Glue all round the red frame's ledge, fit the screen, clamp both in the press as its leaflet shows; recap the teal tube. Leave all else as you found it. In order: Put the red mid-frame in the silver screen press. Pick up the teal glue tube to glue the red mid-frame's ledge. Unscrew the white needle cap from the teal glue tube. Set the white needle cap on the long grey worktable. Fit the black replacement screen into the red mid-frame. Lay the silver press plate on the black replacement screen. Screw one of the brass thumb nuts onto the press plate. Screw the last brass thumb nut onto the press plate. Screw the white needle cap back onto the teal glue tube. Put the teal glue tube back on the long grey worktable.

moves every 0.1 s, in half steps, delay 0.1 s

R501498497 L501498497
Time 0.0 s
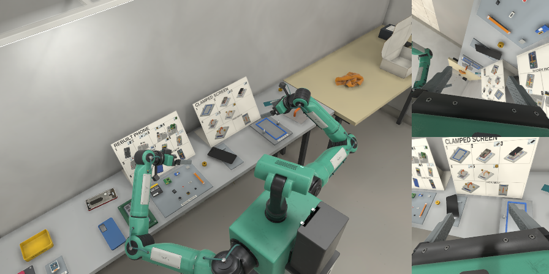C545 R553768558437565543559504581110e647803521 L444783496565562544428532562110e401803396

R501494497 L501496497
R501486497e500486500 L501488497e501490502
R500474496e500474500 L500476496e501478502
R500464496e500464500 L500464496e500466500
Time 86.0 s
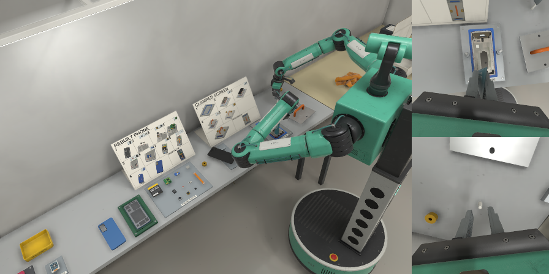C545 R585825655500600500457500410030e669730652 L570799574484591539593500537009e518771486

L493498504
L494498506
L495498507
L495498507
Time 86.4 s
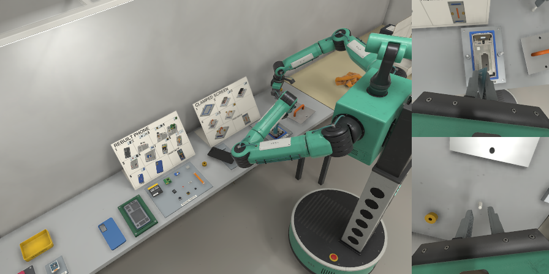C545 R585825655500600500457500410030e669730652 L568799575484591539593500537009e518770485

L495498507
L495498507
L493498508
L495498507
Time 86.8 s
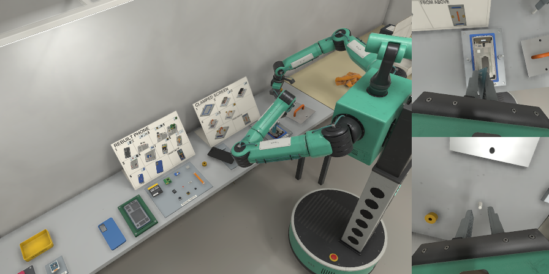C545 R585825655500600500457500410030e669730652 L566799577484591539593500537009e518770486

L495496507
L495496507
L495498507
L494498506
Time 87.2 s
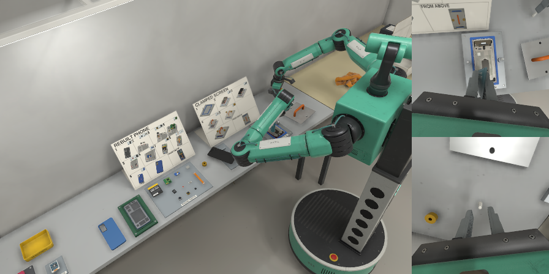C545 R585825655500600500457500410030e669730652 L565799579484591539593500537009e518770487

L494498506
L493498508
L493498508
L495498507
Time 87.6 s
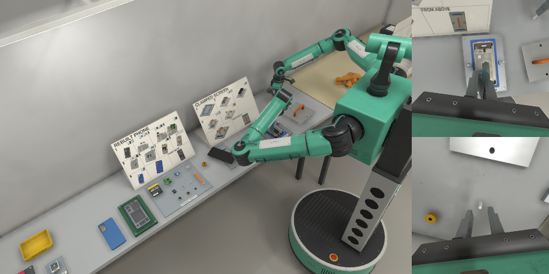C545 R585825655500600500457500410030e669730652 L563799581484591539593500537009e518769487

L495496507
L495496507
L495498507
L493498508
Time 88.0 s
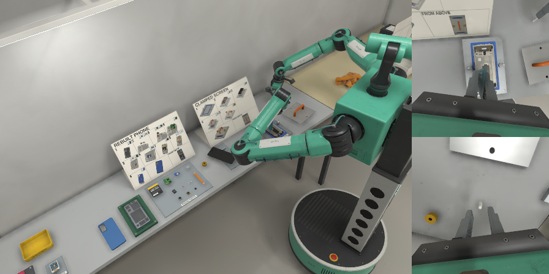C545 R585825655500600500457500410030e669730652 L562799583484591539593500537009e518769488

L493498508
L494498506
L494498506
L494498506
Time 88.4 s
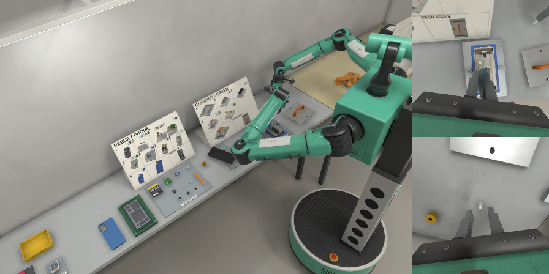C545 R585826655500600500457500410030e669730652 L560799585484591539593500537009e518769489

L495498507
L495498507
L495496507
L493496508
